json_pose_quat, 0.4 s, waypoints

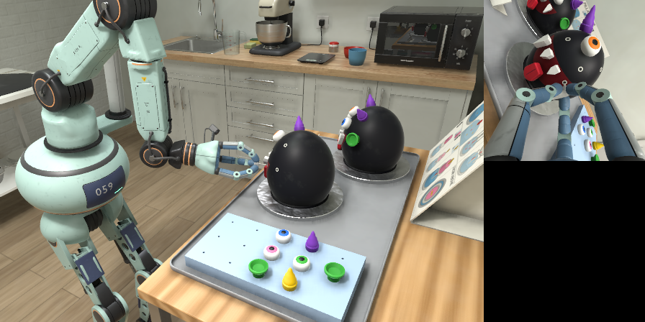R 512 149 109, 84 52 -18, 53 -69 48, 8, tips 0 -12 146, 9 6 145, -12 7 146. Base. Camera 968 -554 561, -51 72 -47, 83 56 -4
{"arm": {"position": [0.512, 0.149, 0.109], "rotation": [0.014, -0.660, -0.391, -0.642], "gripper": 0.008, "thumb": [0.000, -0.012, 0.146], "index": [0.009, 0.006, 0.145], "middle": [-0.012, 0.007, 0.146]}, "base": [0.000, 0.000, 0.000]}

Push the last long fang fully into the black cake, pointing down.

{"arm": {"position": [0.524, 0.157, 0.107], "rotation": [0.016, -0.664, -0.391, -0.637], "gripper": 0.010, "thumb": [0.000, 0.007, 0.135], "index": [-0.014, -0.006, 0.129], "middle": [0.014, -0.010, 0.127]}}
